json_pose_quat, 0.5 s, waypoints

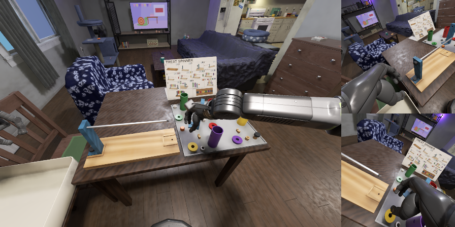R 492 -35 182, -6 22 -97, 96 27 0, 33, tips 15 23 125, 24 70 125, 6 71 125, -10 40 66, -21 39 59. L 312 524 275, 0 -35 -94, -100 -1 0, 26, tips 15 -26 124, 24 -67 126, 6 -67 126, -10 -41 66, -21 -39 60. Base. Head 6 37. Camera 125 11 580, 74 8 -67, 10 -100 -1
{"right": {"position": [0.492, -0.035, 0.182], "rotation": [0.094, -0.602, -0.790, -0.069], "gripper": 0.033, "thumb": [0.015, 0.023, 0.125], "index": [0.024, 0.070, 0.125], "middle": [0.006, 0.071, 0.125], "ring": [-0.010, 0.040, 0.066], "little": [-0.021, 0.039, 0.059]}, "left": {"position": [0.312, 0.524, 0.275], "rotation": [0.126, 0.699, -0.693, 0.124], "gripper": 0.026, "thumb": [0.015, -0.026, 0.124], "index": [0.024, -0.067, 0.126], "middle": [0.006, -0.067, 0.126], "ring": [-0.010, -0.041, 0.066], "little": [-0.021, -0.039, 0.060]}, "base": [0.000, 0.000, 0.000], "head": [0.097, 0.641]}

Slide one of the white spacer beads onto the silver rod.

{"right": {"position": [0.483, -0.113, 0.070], "rotation": [-0.108, -0.600, -0.789, 0.081]}, "left": {"thumb": [0.015, -0.027, 0.125], "middle": [0.006, -0.068, 0.126]}}
